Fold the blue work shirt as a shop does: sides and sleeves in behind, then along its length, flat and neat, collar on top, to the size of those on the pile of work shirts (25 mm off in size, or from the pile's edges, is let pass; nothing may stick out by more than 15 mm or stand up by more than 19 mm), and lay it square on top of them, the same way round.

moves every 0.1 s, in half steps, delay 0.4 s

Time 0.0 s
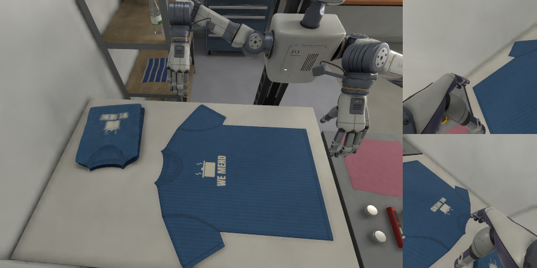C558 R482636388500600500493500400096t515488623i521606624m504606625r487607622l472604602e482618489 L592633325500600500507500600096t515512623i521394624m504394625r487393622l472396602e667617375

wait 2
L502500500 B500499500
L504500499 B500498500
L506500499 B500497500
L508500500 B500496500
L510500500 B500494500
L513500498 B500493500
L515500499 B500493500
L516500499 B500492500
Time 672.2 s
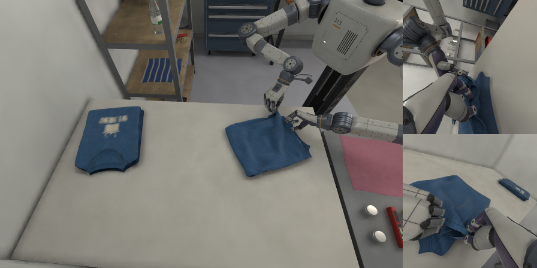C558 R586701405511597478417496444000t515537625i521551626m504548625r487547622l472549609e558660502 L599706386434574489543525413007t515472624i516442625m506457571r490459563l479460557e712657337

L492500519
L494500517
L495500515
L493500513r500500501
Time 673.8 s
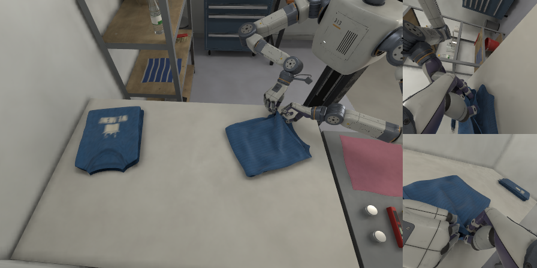C558 R586701405511597478417496444000t515537625i521551626m504548625r487547622l472549609e558660502 L597706397434574489543524413008t515472624i516441625m506457573r490459565l478460559e708668341

L533486486499502496500i500499500
L531486480499502496500
L528488473499500496500
L524492472
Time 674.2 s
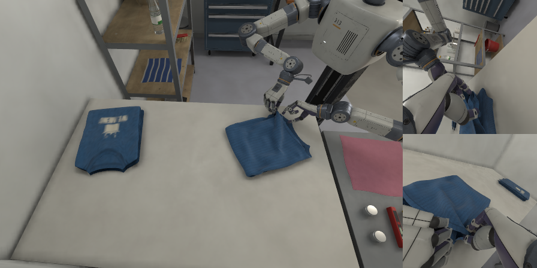C558 R586701405511597478417496444000t515537625i521551626m504548625r487547622l472549609e558660502 L604703397434574488543524413023t515480624i515427625m506457575r490459566l479461560e715662340

L519494475498500498500
L515494477
L510496480
L504498489500500498500
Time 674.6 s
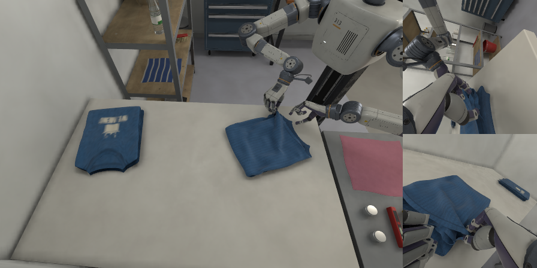C558 R586701405511597478417496444000t515537625i521551626m504548625r487547622l472549609e558660502 L610700393436576488543522412024t515480624i515426625m506457575r490459566l479461560e719653338

hold
hold
R500498500t500507498 L500502502
R498496498t500511496i499493497m501498499 L497502505500502502500
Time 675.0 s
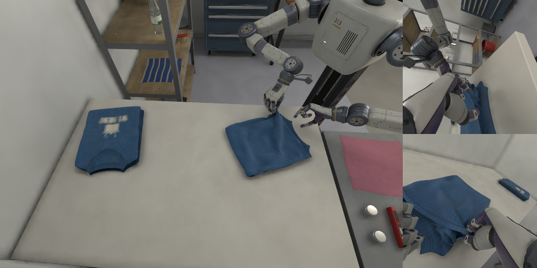C558 R586701405511597478417496444000t515537625i521551626m504548625r487547622l472549609e558660502 L613699388437577488543521412024t515480624i515426625m506457575r490459566l479461560e723644336

R497492495498498498500t501515495i499491497m501497499 L496504509
R497490495 L493504513
R495488495496498499500 L492504517498502502500
R495488495496498499500 L492506519
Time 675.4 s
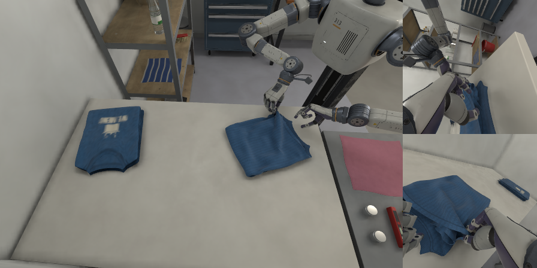C558 R586701405511597478417496444000t515537625i521551626m504548625r487547622l472549609e558660502 L613699388438577488543521412024t515480624i515426625m506457575r490459566l479461560e722645336

R495486495496498497500 L492506519
R497486495e494488501 L492506517500502502500
R497488495498498498500 L494506517499502504500
R497490495498498498500 L495506513
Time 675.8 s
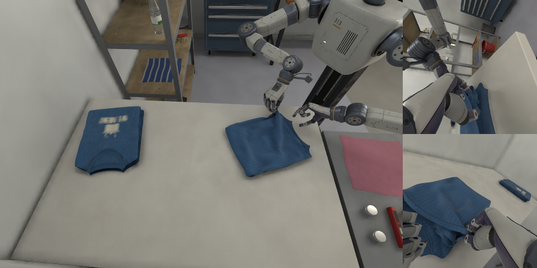C558 R585699404512597477418496443000t516537625i522551626m504548625r487547622l472549609e558659502 L612700391437576488542521411024t515480624i515426625m506457575r490459566l479461560e721648337

R497492495 L496504511
R498494498498498500500 L496504509
R498496498 L497502505498502500500
L500500502
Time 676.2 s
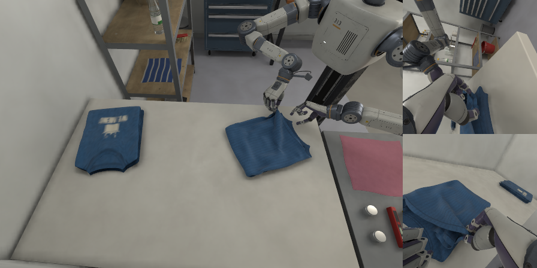C558 R584696403514596475419497442000t516537625i522551626m504548625r487547622l472549609e557657503 L610702395435575488540521411024t515480624i515426625m506457575r490459566l479461560e719654338

R500500500 L500500500500500500500
hold
hold
R500496500
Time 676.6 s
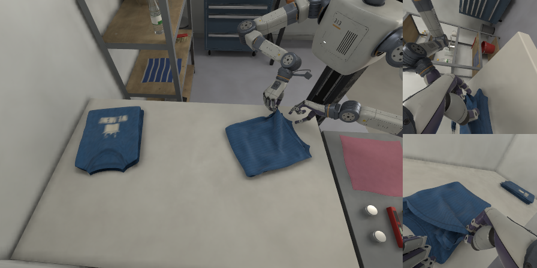C558 R584695402515596474419497441000t516537625i522551626m504548625r487547622l472549609e557657503 L609702397435575488540520411024t515480624i515426625m506457575r490459566l479461560e718657339

R498494500 L500502502
R498490498 L497502504
R498486498 L497502505
R498484498 L497504505
R498484500 L497504505
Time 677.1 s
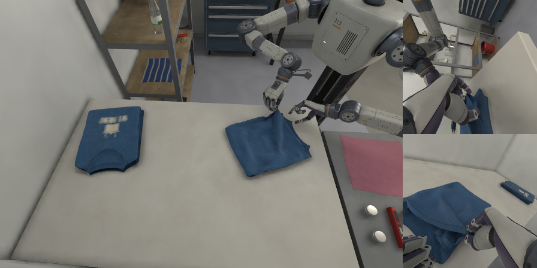C558 R584694403515596474419497441000t516537625i522551626m504548625r487547622l472549609e557656503 L609702397435575488540520411024t515480624i515426625m506457575r490459566l479461560e718657339

R498484498 L495504505
R498484498500502500500 L495502505502500502500
R498488500 L497502504
R498492500 L500502502500500500500
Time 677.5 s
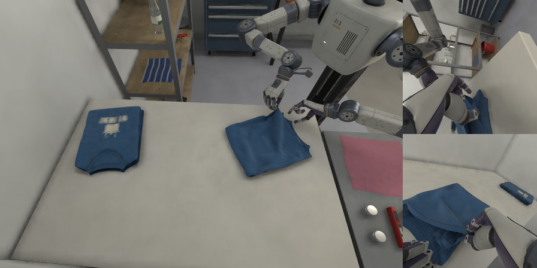C558 R583691402515596475419497441000t516537625i522551626m504548625r487547622l472549609e556655502 L609703398435575488540520411024t515480624i515426625m506457575r490459566l479461560e717659339

hold
hold
hold
L496504497498500500500
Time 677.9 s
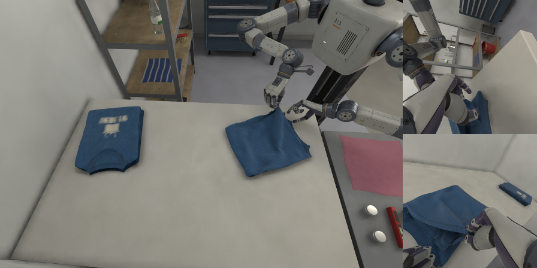C558 R583688402515596474419497442000t516537625i522551626m504548625r487547622l472549609e556654502 L608703399434574489540521411024t515480624i515426625m506457575r490459566l479461560e717660340

L493506496495500497500
L489510494493502496500
L486512491491502496500
L482510490489500496500
L480508490489500494500
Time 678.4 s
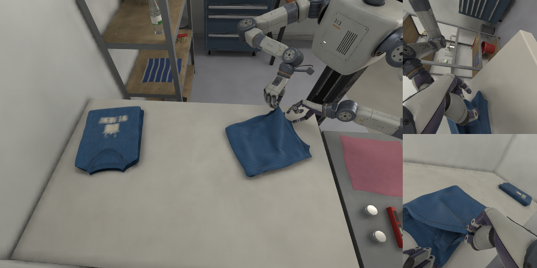C558 R583688402514596474419497442000t516537625i522551626m504548625r487547622l472549609e556653502 L608704399435575488540520410024t515480624i515426625m506457575r490459566l479461560e716661340

L476508489491502496500
L476506489495502497500
L477504491496500497500
L479502492496500499500
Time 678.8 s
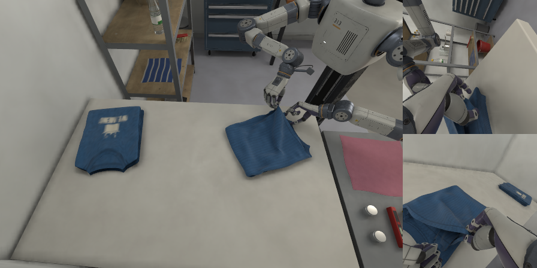C558 R583688402514596474419497442000t516537625i522551626m504548625r487547622l472549609e556654502 L604706397437576483540512409024t515480624i515426625m506457575r490459566l479461560e711665340

L485502495496500499500
L489500496
L492500498
hold
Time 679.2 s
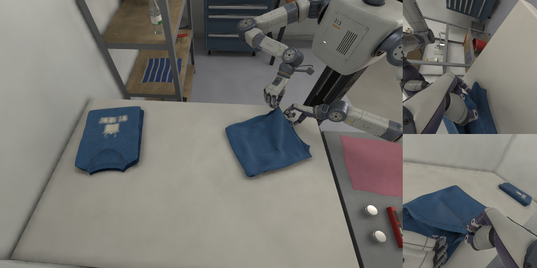C558 R583688402514596474419497442000t516537625i522551626m504548625r487547622l472549609e556653502 L600707394439577480539507408024t515480624i515426625m506457575r490459566l479461560e707666340

hold
hold
L500500498t500495500i500505500
L501500496
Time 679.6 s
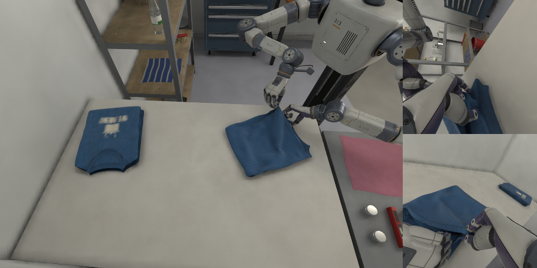C558 R583688402514596474419497442000t516537625i522551626m504548625r487547622l472549609e556653502 L597708393439576479539506408024t515480624i515426625m506457575r490459566l479461560e704667340

L501500494t500495500i500505500
L503500495t500496500i500505500
L503500496t500496500i500505500
L501500496t500496500i500506500
L501500496t500496500i500506500
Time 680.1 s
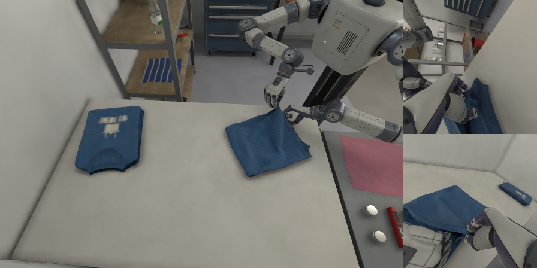C558 R583688402514596474419497442000t516537625i522551626m504548625r487547622l472549609e556654502 L597708393439576479539506408017t515476624i515430625m506457575r490459566l479461560e705667340

L501500494t500496500i501506500
Lt500496500i501506500
L501500494t500496500i501506500
Lt500496500i501506500
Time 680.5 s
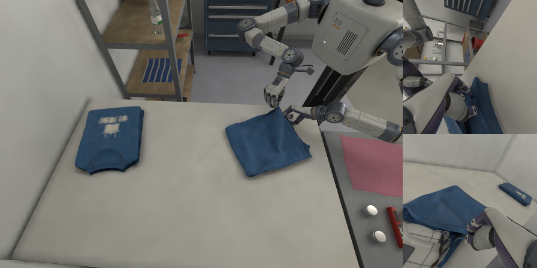C558 R583688402514596474419497442000t516537625i522551626m504548625r487547622l472549609e556654502 L597708392439576479539506408009t515471624i515437626m506457575r490459566l479461560e705666339

L501500496t500496500i501506500
Lt500495500i501506499
L500500498t500495500i501506498
Lt499494500i500506498
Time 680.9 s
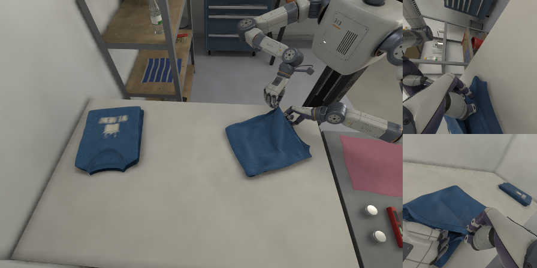C558 R583688402514596474419497442000t516537625i522551626m504548625r487547622l472549609e556654502 L598708391439576479539506408001t515467624i516443626m506457575r490459566l479461560e706665339

Lt500493499
Lt500495499i500502500
Lt501490497i502508497m500500499r500500499l500500499
Lt501485495i502514495m500500497r500500497l500500497
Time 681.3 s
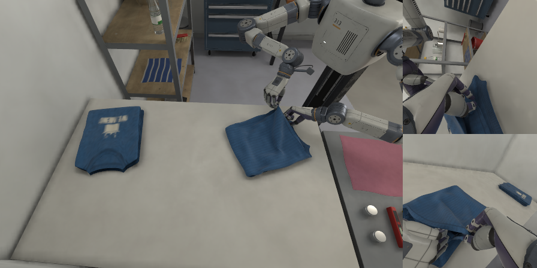C558 R583688402514596474419497442000t516537625i522551626m504548625r487547622l472549609e556654502 L598708390439576479539506408000t515463625i517447626m506457575r490459566l479461560e706665339

Lt501482494i502515494
Lt502480494i503516494m500500497r500500497l501500497
Lm500500497r499500497l501499497
Lm500500497
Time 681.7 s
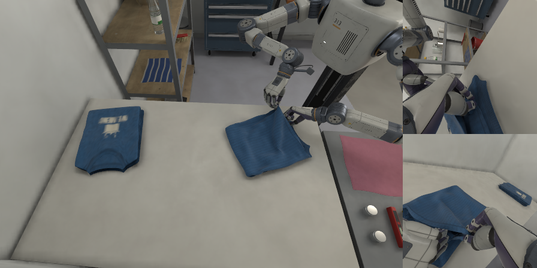C558 R583688402514596474419497442000t516537625i522551626m504548625r487547622l472549609e556654502 L598708390439576479539506408000t515463626i517448626m506457574r490459565l479461559e706665339

Lm500500497r500500497l500500498
Lm500500497l500500498
Lm500500497r500499497l500500498
Lm500500497l500499498
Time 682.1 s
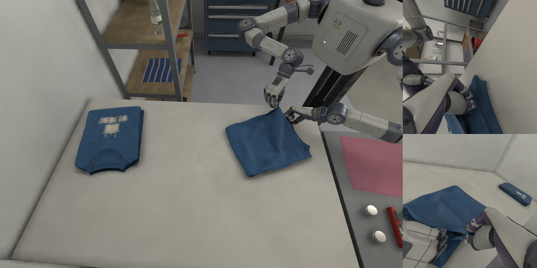C558 R583688402514596474419497442000t516537625i522551626m504548625r487547622l472549609e556654502 L598708390439576479539506408000t515462626i517448626m506457570r490460561l479461555e706665339

R500502500 L500500498m500500497r500499498
R502506502500500502500 L501498496502498500500m500499498r500499498l500499499
R502510502502500502500 L501498494l500499499
R502510502502502502500 L503498495502498500500m500499499r499499499
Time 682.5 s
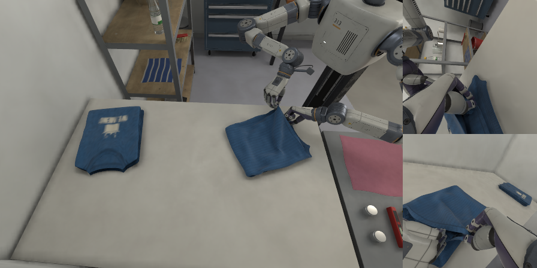C558 R583688402514596474419497442000t516537625i522551626m504548625r487547622l472549609e556654502 L598708390439576479539506408000t515462626i517448626m506457565r490459558l479460552e706665339

R504512503502502502500 L504498493502498502500m500499499l500499500
R504514503501502504500 L502498492504500503500r500499500
R504514503501502504500 L502498490504500501500
R505516503501502504500e501500494 L502498490506498501500
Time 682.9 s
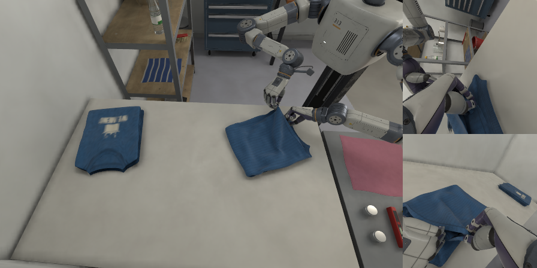C558 R583689402513596475419496442000t516537625i522551626m504548625r487547622l472549609e556654502 L598707389439577479540507409000t515462626i517448626m506456563r490458556l478459551e707664339

R505520503501502504500 L504498491505498503500
R505520503501502504500 L505498487505498503500
R505522503503504505500 L505500487505498503500
R505520503503506505500 L502500488505498503500
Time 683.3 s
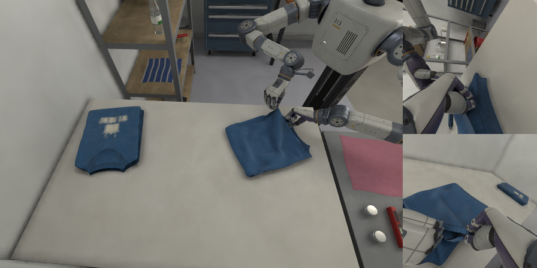C558 R584693403510596475418494443000t516537625i522551626m504548625r487547622l472549609e557655501 L599707388438576481541510409000t515462626i517448626m506455563r490457556l478458551e709662338

R504518503503506505500 L502500488505498503500
R504518501503506505500 L502500488507498504500
R506518501503504505500 L504502491507498504500
R506514501503504505500 L504502491506498501500
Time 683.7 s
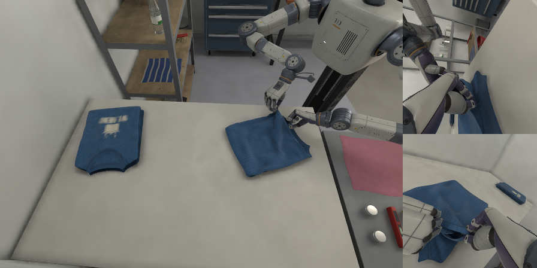C558 R585697404506597477416492446000t516537625i522551626m504548625r487547622l472549609e558658499 L599707385437576483542515410000t515462626i517448626m506455563r490457556l478458551e711659337

R504512503 L502502492506498501500
R502512500502502502500 L500500492
R502510500502502502500 L501500494504500503500
R502506500 L501502496504500503500
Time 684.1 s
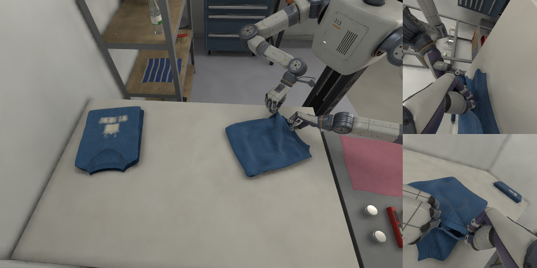C558 R586701404502598479415490448000t516537625i522551626m504548625r487547622l472549609e559660496 L600707383435575486543520412000t515462626i517448626m506455563r490457556l478458551e713656337

R502504500500502500500
L500500500
R500500500
hold
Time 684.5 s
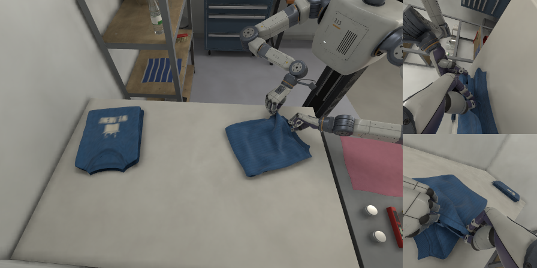C558 R586703404500598480414490449000t516537625i522551626m504548625r487547622l472549609e560661496 L600707382434574488543523413000t515462626i517448626m506455563r490457556l478458551e714655336

R500500500500500502500
R502502500499502506500
R504504501500504510500
R508506502499504516500
R510508502498504522500e509504475
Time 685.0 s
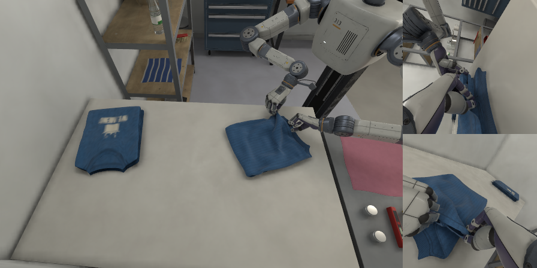C558 R586703404500598480414490450000t516537625i522551626m504548625r487547622l472549609e560661495 L600707382434574488543524413000t515462626i517448626m506455563r490457556l478458551e714654336

R508508502498506520500e507502475
R504504501499504514500
R502504500498502508500
hold
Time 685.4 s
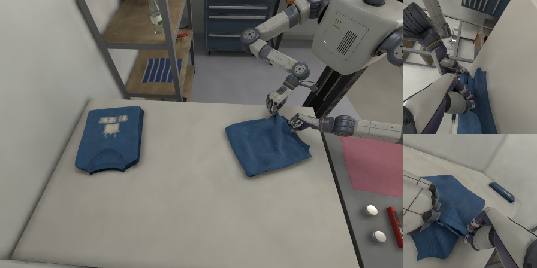C558 R586704404492597479414483452000t516537625i522551626m504548625r487547622l472549609e561662493 L600707382434574488543524413000t515462626i517448626m506455563r490457556l478458551e714654336

hold
hold
Rt500513496i499492497m500499499r500501500l500501500
Rt500503498i499502500m499507500r500508500l497508501
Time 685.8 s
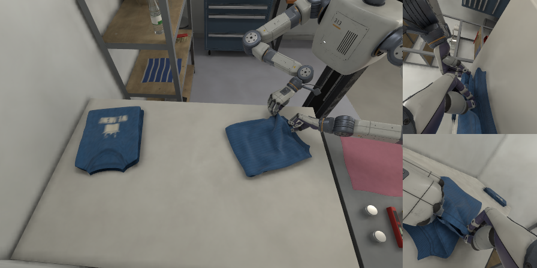C558 R587705405480596478415472455000t516538625i522551626m504548625r487547622l472549609e563663489 L600707382434574488543524413000t515462626i517448626m506455563r490457556l478458551e714654336

Rt499491499i499513500m499517500r499517500l499516501
Rt499486499i499517499m500520500r500517500l500518500
Rt500485501i500517500r501510499
Rt500492500i500508499r501508500l501507499
Ri500502500m500502500l501504499
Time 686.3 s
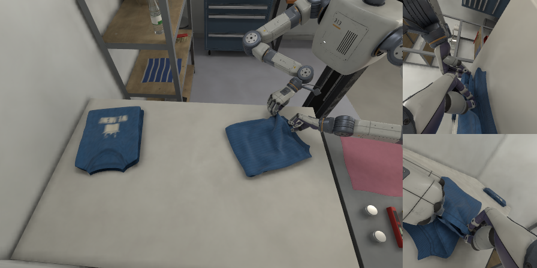C558 R587705405480596478415472455003t515537624i521555626m504555625r487555622l470558610e563663489 L600707382434574488543524413000t515462626i517448626m506455563r490457556l478458551e714654336

Rr500504500
hold
hold
hold
